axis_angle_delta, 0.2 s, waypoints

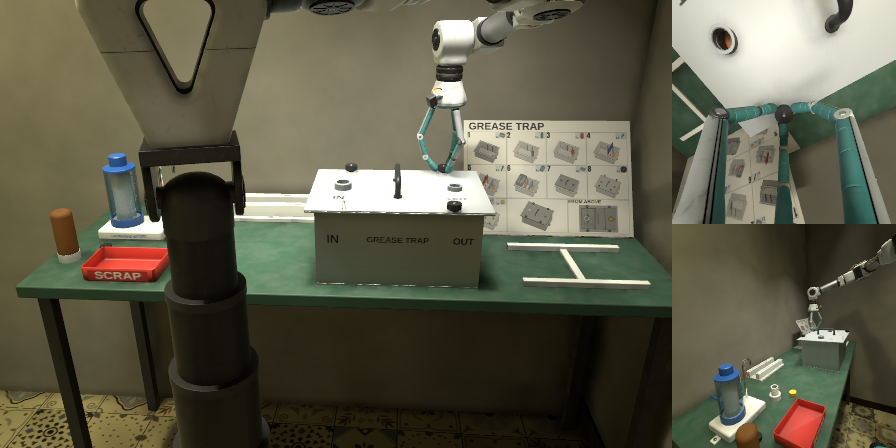R 441 -568 197, 0 0 -100, 98 21 0, 25, tips 0 -19 199, 16 9 200, -16 9 200. Base. Camera -801 -38 610, 90 -19 -39, -22 -98 -1

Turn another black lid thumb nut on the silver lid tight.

position: 0.0 0.0 0.0; rotation: 0.00 0.00 1.00 21.7; gripper: 3.1; thumb: 0.0 -0.3 0.0; index: 0.2 0.2 0.0; middle: -0.1 0.1 0.0
base: 0.0 0.0 0.0
